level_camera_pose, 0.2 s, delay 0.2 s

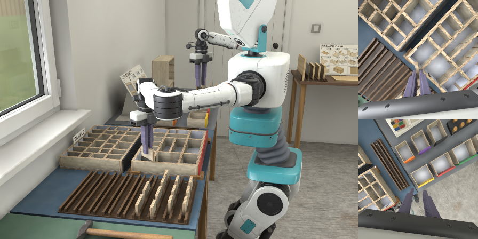R 117 428 1895, 0 100 0, 73 0 68, 30. L -125 564 1309, 0 100 0, 73 0 69, 9. Base. Camera 666, 0 32 95, 100 0 0
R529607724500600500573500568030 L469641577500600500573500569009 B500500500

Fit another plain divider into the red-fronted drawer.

L467641584500600500549500587000
